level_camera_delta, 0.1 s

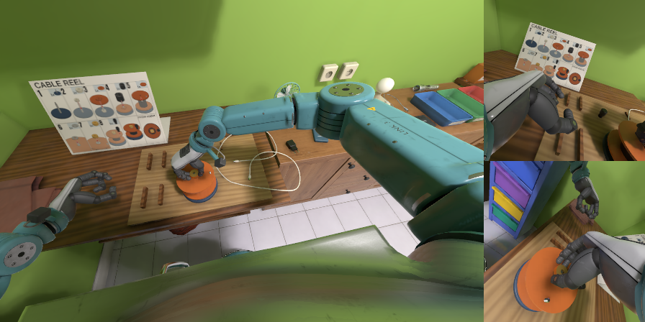R -168 472 267, 0 100 0, -98 0 -18, 24, tips 15 20 125, 24 58 125, 6 60 126. L -382 439 220, 63 54 55, 66 0 -75, 17, tips 17 -24 106, 17 -70 108, 6 -44 74. Base. Camera 1414, 0 83 56, 100 0 0

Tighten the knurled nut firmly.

R500500500500504500496t500502500i500498500m500500499 L500500500500500500501t500501501i500500500m500500500 B500500500
